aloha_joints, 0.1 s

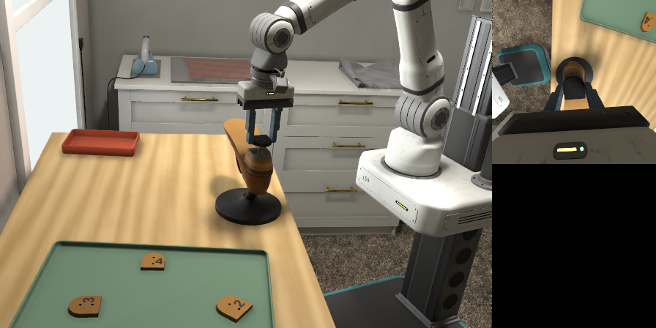R joints -8 19 98 0 63 -78, 569 72 200, 1 0 -100, 100 -7 1, 42. Torso joints 422. Base. Camera 1071 1039 653, -39 -81 -43, -91 41 7
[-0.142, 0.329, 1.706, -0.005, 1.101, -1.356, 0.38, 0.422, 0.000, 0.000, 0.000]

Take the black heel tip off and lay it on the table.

[-0.143, 0.333, 1.688, -0.005, 1.115, -1.356, 0.29, 0.422, 0.000, 0.000, 0.000]
